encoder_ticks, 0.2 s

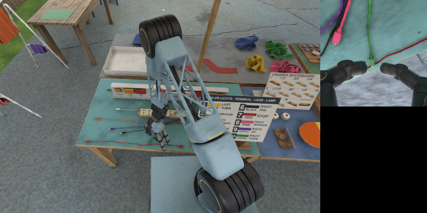R joints -25 60 -1 122 67 20 89, 422 245 896, -28 20 -94, -66 -75 4, 23, tips 0 -24 158, 30 125 157, 0 22 160, -30 125 157. Torso joints 769. Base. Head -2 57. Camera 11 202 1908, 55 -2 -84, -3 -100 0
1768,2736,2033,3436,2805,2277,3057,23,0,-24,158,30,125,157,0,22,160,-30,125,157,769,0,0,2048,2030,2692

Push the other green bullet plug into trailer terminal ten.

1727,2770,2014,3402,2748,2288,3044,24,0,-25,158,30,125,156,0,22,160,-30,125,156,770,0,0,2048,2029,2692
